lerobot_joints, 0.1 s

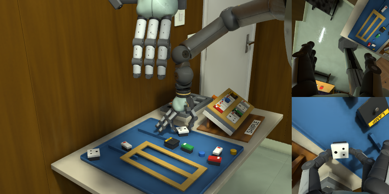R joints 68 53 -99 100 -65 -17 107, 450 -297 35, 0 1 -100, 89 46 0, 43, tips 0 -32 145, 23 102 129, 0 29 147, -23 103 129. L joints -26 136 50 124 -74 40 -110, 418 246 457, 0 0 -100, 0 -100 0, 126, tips 0 76 145, 23 -74 147, 0 -74 147, -23 -74 147. Torso joints 891. Base. Camera 279 813 598, 27 -90 -35, -96 -28 -2
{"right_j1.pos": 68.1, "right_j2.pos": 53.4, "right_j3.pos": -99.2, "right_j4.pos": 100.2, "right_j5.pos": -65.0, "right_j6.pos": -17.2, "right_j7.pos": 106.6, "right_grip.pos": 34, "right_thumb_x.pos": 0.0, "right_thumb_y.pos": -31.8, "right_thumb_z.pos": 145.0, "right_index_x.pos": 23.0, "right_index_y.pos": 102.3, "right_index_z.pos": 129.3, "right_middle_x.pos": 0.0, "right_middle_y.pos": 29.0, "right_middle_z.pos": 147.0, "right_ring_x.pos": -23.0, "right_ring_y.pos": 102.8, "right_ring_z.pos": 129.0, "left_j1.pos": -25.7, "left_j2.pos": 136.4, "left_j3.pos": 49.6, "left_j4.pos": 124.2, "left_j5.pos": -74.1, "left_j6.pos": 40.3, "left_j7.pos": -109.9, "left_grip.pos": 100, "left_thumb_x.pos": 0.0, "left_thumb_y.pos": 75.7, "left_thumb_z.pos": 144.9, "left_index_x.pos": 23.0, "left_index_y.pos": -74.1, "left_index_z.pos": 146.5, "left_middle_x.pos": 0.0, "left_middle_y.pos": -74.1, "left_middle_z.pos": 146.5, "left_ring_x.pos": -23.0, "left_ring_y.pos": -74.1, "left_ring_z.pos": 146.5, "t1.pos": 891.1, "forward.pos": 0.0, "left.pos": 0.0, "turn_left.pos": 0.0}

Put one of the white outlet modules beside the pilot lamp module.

{"right_j1.pos": 68.1, "right_j2.pos": 53.4, "right_j3.pos": -99.2, "right_j4.pos": 100.2, "right_j5.pos": -65.0, "right_j6.pos": -17.2, "right_j7.pos": 106.6, "right_grip.pos": 22, "right_thumb_x.pos": 0.0, "right_thumb_y.pos": -26.8, "right_thumb_z.pos": 144.0, "right_index_x.pos": 23.0, "right_index_y.pos": 101.2, "right_index_z.pos": 130.9, "right_middle_x.pos": 0.0, "right_middle_y.pos": 20.7, "right_middle_z.pos": 144.5, "right_ring_x.pos": -23.0, "right_ring_y.pos": 102.5, "right_ring_z.pos": 129.3, "left_j1.pos": -25.7, "left_j2.pos": 136.4, "left_j3.pos": 49.6, "left_j4.pos": 124.2, "left_j5.pos": -74.1, "left_j6.pos": 40.3, "left_j7.pos": -109.9, "left_grip.pos": 100, "left_thumb_x.pos": 0.0, "left_thumb_y.pos": 75.7, "left_thumb_z.pos": 144.9, "left_index_x.pos": 23.0, "left_index_y.pos": -74.1, "left_index_z.pos": 146.5, "left_middle_x.pos": 0.0, "left_middle_y.pos": -74.1, "left_middle_z.pos": 146.5, "left_ring_x.pos": -23.0, "left_ring_y.pos": -74.1, "left_ring_z.pos": 146.5, "t1.pos": 891.1, "forward.pos": 0.0, "left.pos": 0.1, "turn_left.pos": 0.0}
